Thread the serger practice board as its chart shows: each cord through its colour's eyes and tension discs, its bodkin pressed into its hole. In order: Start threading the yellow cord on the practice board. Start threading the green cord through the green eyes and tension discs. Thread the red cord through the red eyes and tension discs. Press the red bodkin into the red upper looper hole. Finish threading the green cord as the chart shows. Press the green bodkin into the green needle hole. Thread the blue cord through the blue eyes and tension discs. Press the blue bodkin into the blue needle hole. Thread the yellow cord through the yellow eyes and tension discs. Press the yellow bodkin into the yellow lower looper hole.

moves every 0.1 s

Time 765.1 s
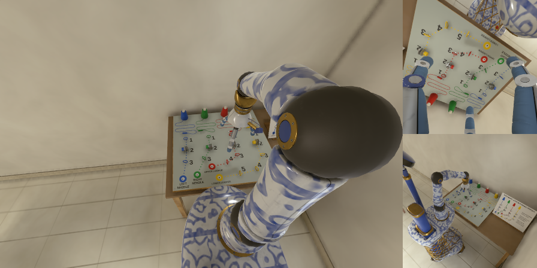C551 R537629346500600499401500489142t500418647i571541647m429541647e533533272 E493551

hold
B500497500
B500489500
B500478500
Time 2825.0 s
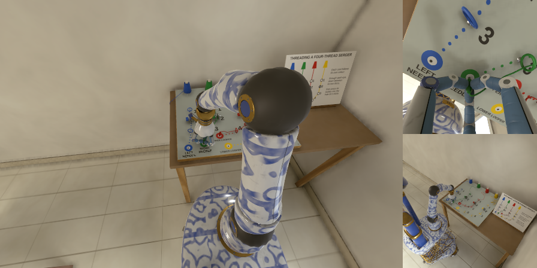C551 R504649352500600500597500526006t500488632i509505631m490505632e526537291 E494551

R500505500
R500506500
R500507500500500499500
R500507500
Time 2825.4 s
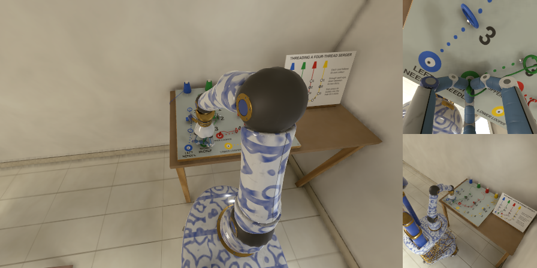C551 R504651352500600500597500526006t500488631i509505631m490505631e525538292 E494551

R500505499
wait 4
R501502500
R501499500
hold
hold
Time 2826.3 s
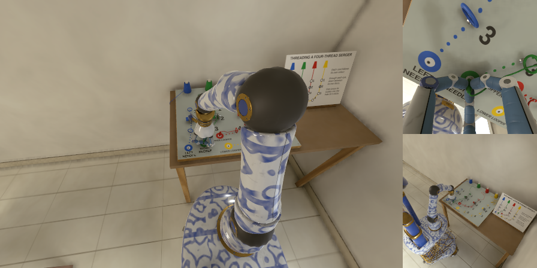C551 R504651352501600500597499526006t500488631i509504631m490505632e525538292 E494551

R500499500
hold
R500498500
hold
R500498500
R500497500
hold
R500497499
R500496499
hold
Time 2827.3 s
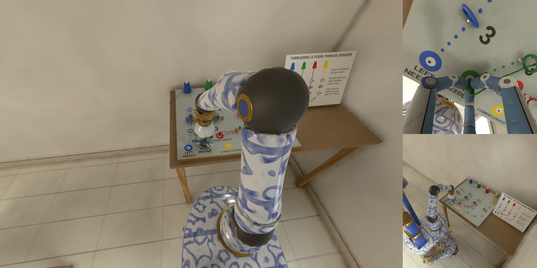C551 R504650351501600500597499526006t500488632i509504632m491505632e525537291 E494551

R501497500
R501497500
R500497500
R500497500
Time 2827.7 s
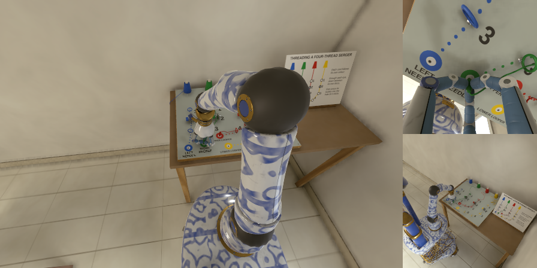C551 R504650352500600500597499526006t500488632i509504632m491505632e525537291 E494551

hold
hold
R500496499
R500494499
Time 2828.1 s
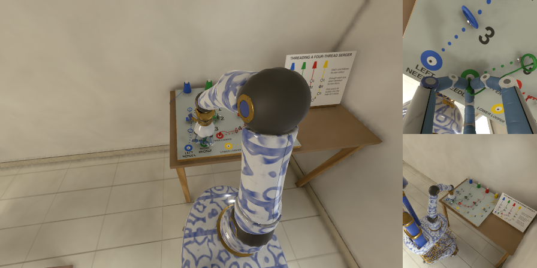C551 R504649351500600500597499526006t500488632i509504632m491505632e525537290 E494551

R500493500
R500495500499500501500
hold
R501499500
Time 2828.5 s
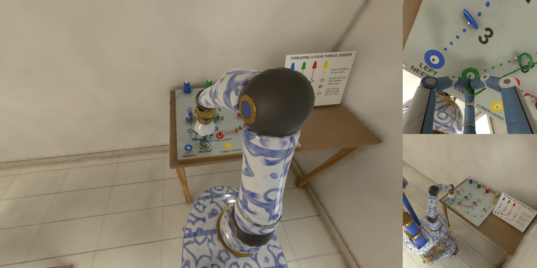C551 R504647352500600500597501526006t500488632i509504631m491505632e526537290 E494551

hold
hold
Ri489494492m510494492
hold
hold
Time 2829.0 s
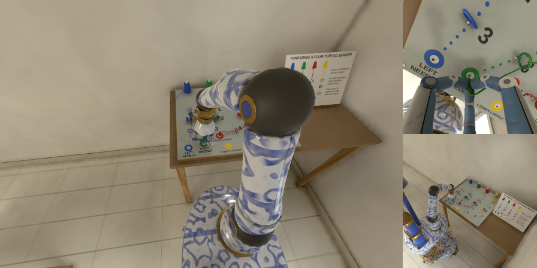C551 R504647352500600500597501526006t500488632i509504632m490505632e526537290 E494551

R500502500
R500504500
R500505500
R500506499
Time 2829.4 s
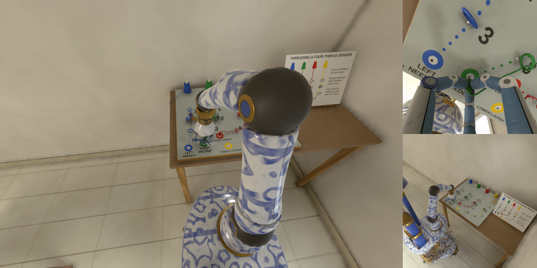C551 R504649352500600500597501526006t500488632i509505632m490505632e525537290 E494551

R500506499
R500506500
R500506500
R500507500
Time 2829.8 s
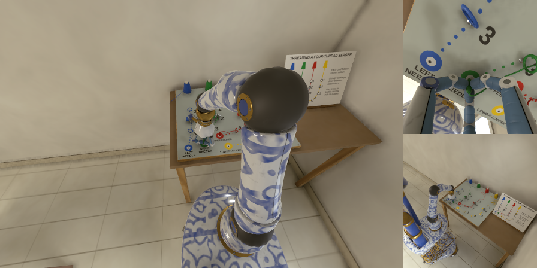C551 R504651352500600500597501526006t500488631i509505631m490505631e525538292 E494551

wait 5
R500501499
R500499499
hold
hold
hold
R500499500
R500498500
hold
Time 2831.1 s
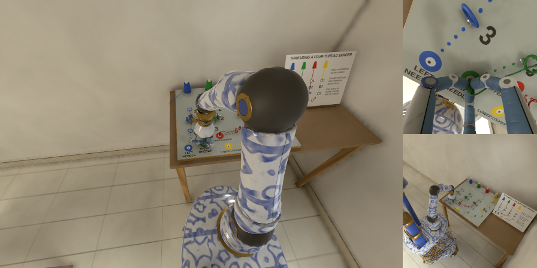C551 R504651351500600499597500526006t500488632i509505632m490505632e525538292 E494551

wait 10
R500500500
R501501499
R501502499
R500503499501500499500
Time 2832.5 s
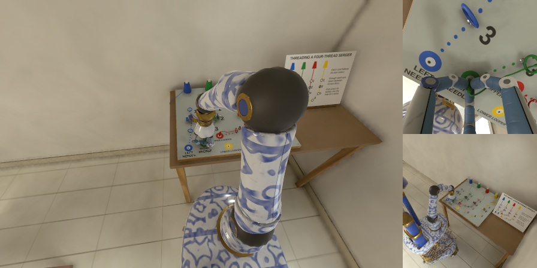C551 R504651352500600500597501526006t500488631i509505632m490505632e525538292 E494551

hold
R500503499
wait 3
R501501499t500506496i492495494m507496495
R501500499t500504498i495496497m505497498
R500499499t500502499i498499499m502499499
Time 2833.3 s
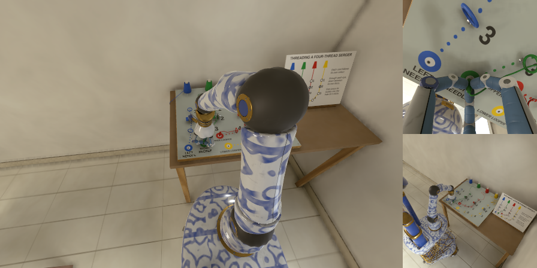C551 R504651352500600501597499526006t500488632i509504632m490505632e525537291 E494551

Rt500499500i500501500m500501500
R500500500i501501499m499501499
Rt500498499i501501499m498501499
Rt500498499i502501499
Rt500494500i506504500m494503500
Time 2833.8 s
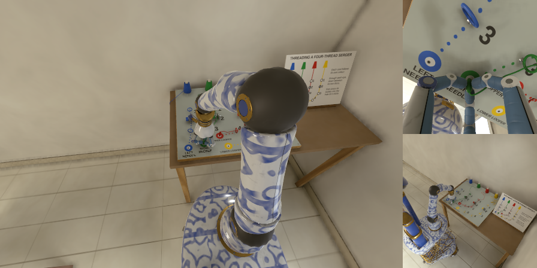C551 R504651352500600501597499526012t500485631i511506631m488506631e525537291 E494551

Rt500493501i507504501m494504501
Rt500495501i506504501
Rm497502501
R500498500
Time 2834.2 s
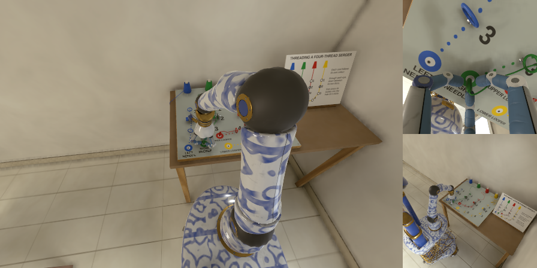C551 R504651352500600501597499526025t500479632i518510632m483510632e525537291 E494551

R500491500
R500483500
R500480499
R500481500
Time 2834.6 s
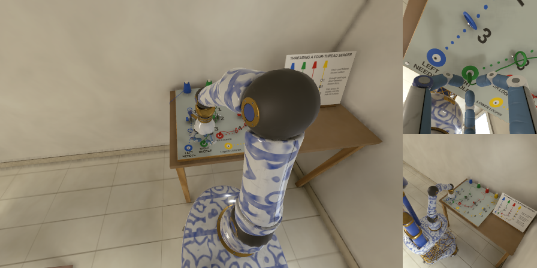C551 R504643351500600501597499526026t500479632i518510632m482510633e526536288 E494551

R500489500
R501496500
hold
R500500500
hold
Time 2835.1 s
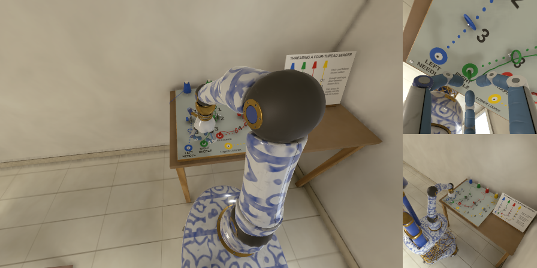C551 R504642351500600501597499526026t500479632i518510632m482510633e526536286 E494551

R500495500e500496501
R500487500e500487501
R500480500e500480501
R500476500e500478499
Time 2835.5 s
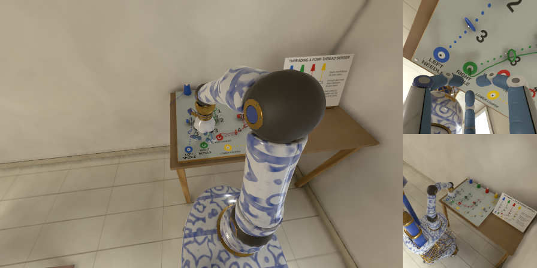C551 R504641351500600501597499526026t500479632i518510632m482510633e526536286 E494551

R501473500e501479498
R500476500e501479499
R500480500e500480501
R500486500e499481503
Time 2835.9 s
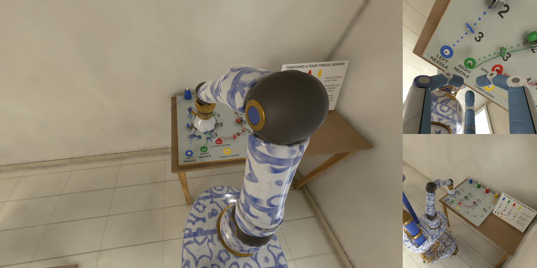C551 R504640352500600501597499526026t500479632i518510632m482510633e527535285 E494551

R500493500e499487504
Re499495502
hold
hold
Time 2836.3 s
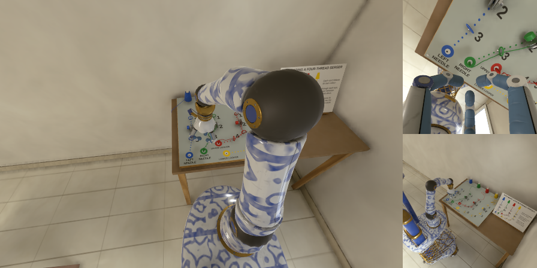C551 R504642351500600500597499526026t500479632i518510632m482510633e526536286 E494551

hold
hold
B506502500
B516505500
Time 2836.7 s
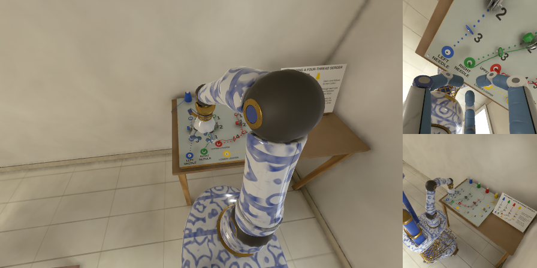C551 R504642352500600501597499526026t500479632i518510632m482510633e527536286 E494551

B525508500
B531509500
B533509500
B529509500
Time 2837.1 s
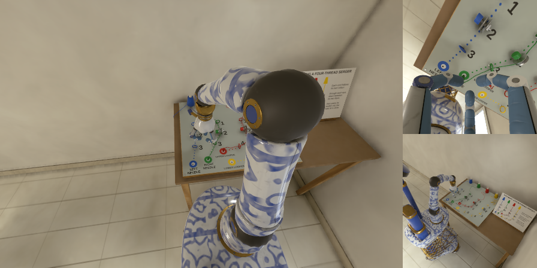C551 R504642351500600501597499526026t500479632i518510632m482510633e527536284 E494551

B521507500
B510503500
hold
hold
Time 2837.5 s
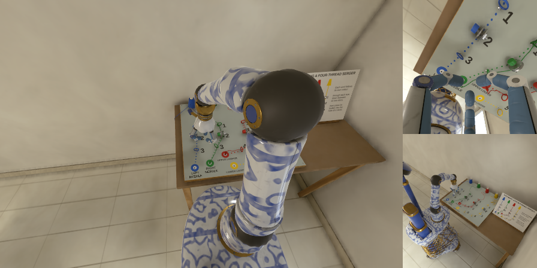C551 R504642352500600501597499526026t500479632i518510632m482510633e526536287 E494551

hold
hold
hold
R496500508500499500500t500498500i502501500m498501500
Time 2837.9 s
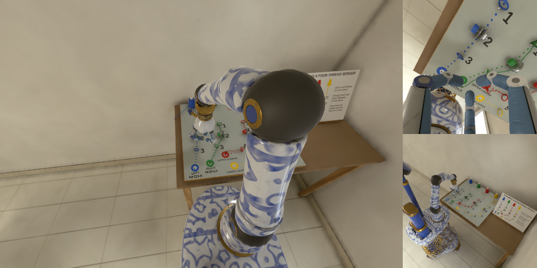C551 R504642352500600501597499526026t500479632i518510632m482510633e526536286 E494551

R492500518501497501500
R488501528502493501500m498501500
R486501534504489502500
R485503536505486502500
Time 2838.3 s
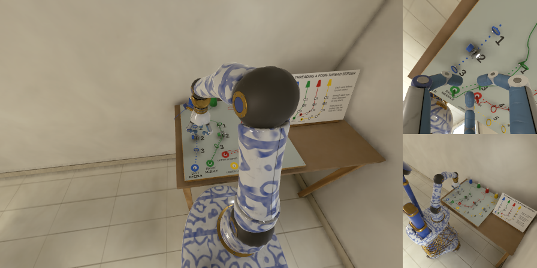C551 R498642365498600504593500538030t500477632i520511632m480511633e524539295 E494551

R485503536506484502500
R486503535506484502500
R487503533507484502500
R488504532507483502500
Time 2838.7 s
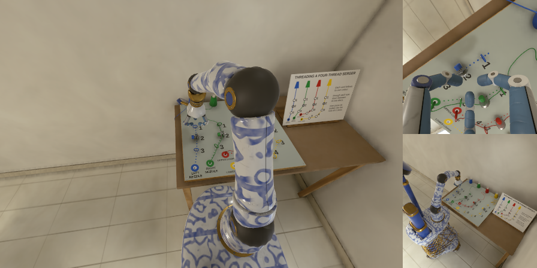C551 R492644380494599511581498559030t500477632i520511632m480511633e523544305 E494551

R489504531507483502500
R489505532508484501500
R488505531508484501500
R488506532508483501500
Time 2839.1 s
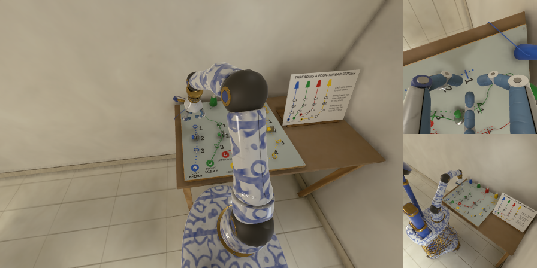C551 R487646394489598519563492577030t500477632i520511632m480511633e522550313 E494551

R489507534508483500500
R488508536508484500500
R487510537508485500500
R487513539508486499500
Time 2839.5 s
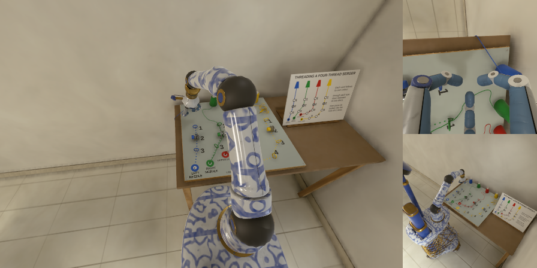C551 R482650411484595526543483589030t500477632i520511632m480511633e521559323 E494551

R487516541507489499500
R488518539505493500500
R490519534
R492518526
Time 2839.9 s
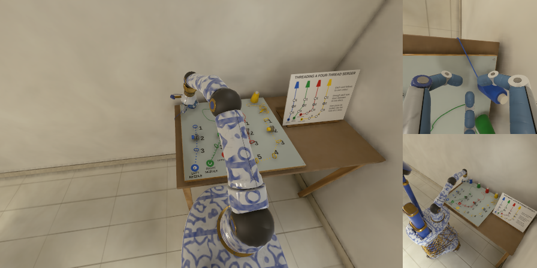C551 R477658426483594529535479591030t500477632i520511632m480511633e518575335 E494551

R495515518
R498508509
R499502503
hold
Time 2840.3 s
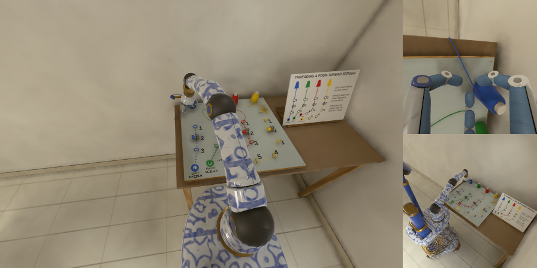C551 R476661430482594529535478591030t500477632i520511632m480511633e516583338 E494551

hold
hold
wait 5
R499503502
R498507503
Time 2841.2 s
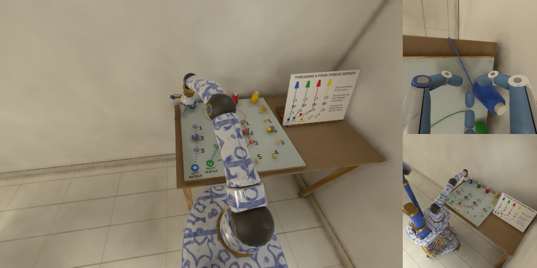C551 R476661431482594530535478591030t500477632i520511632m480511633e516583339 E494551

R498509503
R499508503
R499509502
R498508502
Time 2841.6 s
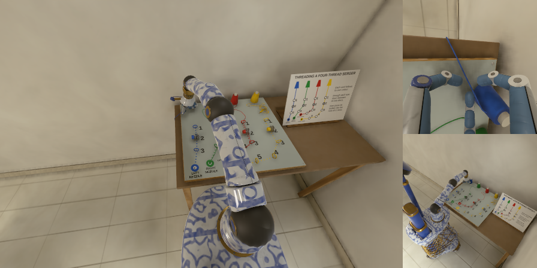C551 R475666432482594529535478591030t500477632i520511632m480511633e515587340 E494551

R499506502
R500505502
R500504502
R499503501
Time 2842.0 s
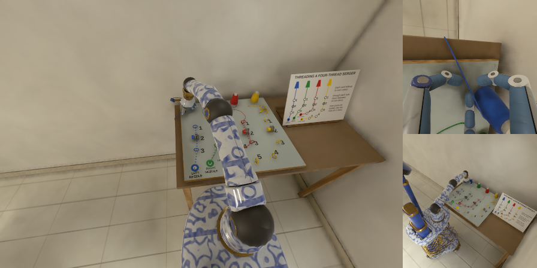C551 R475668433482594529535478591030t500477632i520511632m480511633e514589340 E494551

R499503501
R499503501
R500502501
hold
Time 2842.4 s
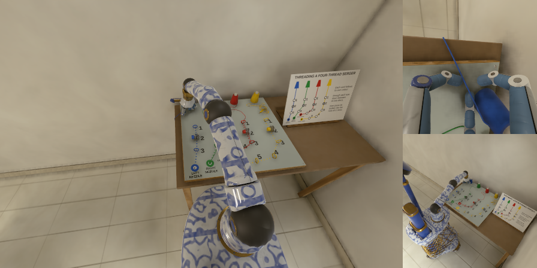C551 R475669433482594530535478591030t500477632i520511632m480511633e514591341 E494551

hold
hold
Rt500505500i496498500m504498500
hold
Rt500505500i496498500m504498500
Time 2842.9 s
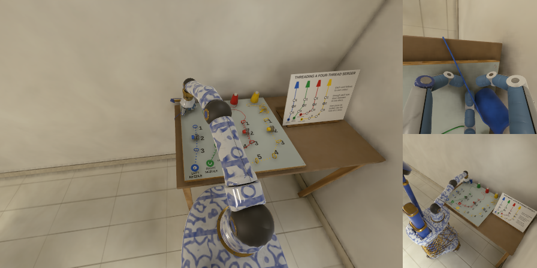C551 R475669433482594530535478591023t500481632i517510632m483510633e514591341 E494551

Rt500503500i496498500m505498500
Rt500503500i496498500m504498500
Rt500503500i496498500m504497500
Rt500503500i496498500m504497500
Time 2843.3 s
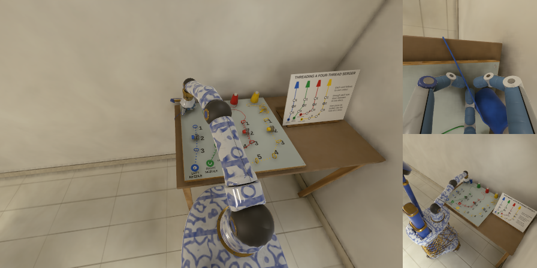C551 R475669433482594530535478591014t500485632i513508632m487507633e514591341 E494551

Rt500504500i496497500m504497500
Rt500504500i496497500m505498500
Rt500504500i496497500m505498500
Rt500504500i496498500m505497500
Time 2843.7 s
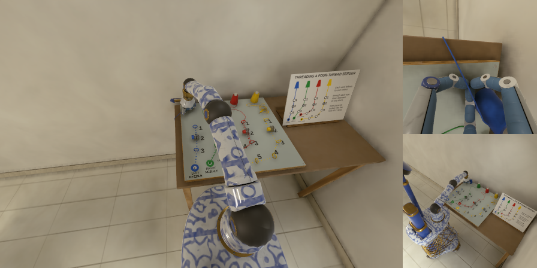C551 R475669433482594530535478591003t500490632i509505633m493505633e514591341 E494551

Rt500504500i495498500m505497500
Rt500504500i495498500m505497499
Rt500505500i495497499m506497499
Rt500505500i494497499
Rt500506499i493497498m506497498
Rt500507498
Rt500505496i494496495m507495494
